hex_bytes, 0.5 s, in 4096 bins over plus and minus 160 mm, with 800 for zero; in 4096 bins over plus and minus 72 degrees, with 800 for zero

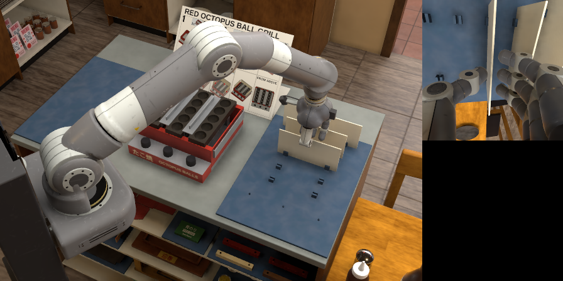R 295 1177 1155, 7 99 14, 44 -16 88, 14, tips 0 -20 176, 30 17 178, 0 17 178, -30 17 178. Base. Camera 2146, -1 72 70, 100 1 0

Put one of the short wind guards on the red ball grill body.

8037E9893800800800E8C800800800800800800800800800800800800800800800
